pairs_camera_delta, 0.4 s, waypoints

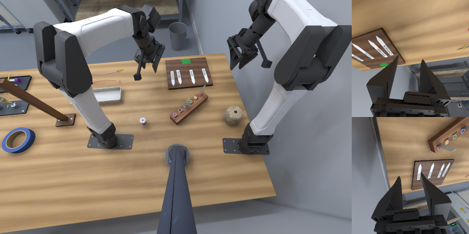R 267 -219 622, -29 39 87, -89 23 -40, 50. L -123 -227 669, 9 11 99, -93 -35 12, 56. Camera 623, 0 -42 -91

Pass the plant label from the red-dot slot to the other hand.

R: position x=-23 y=+3 z=-21 rotation rx=+6.6 ry=-12.2 rz=-7.7 grip=-9 | L: position x=+72 y=+29 z=-23 rotation rx=+9.8 ry=+8.9 rz=+6.3 grip=-9
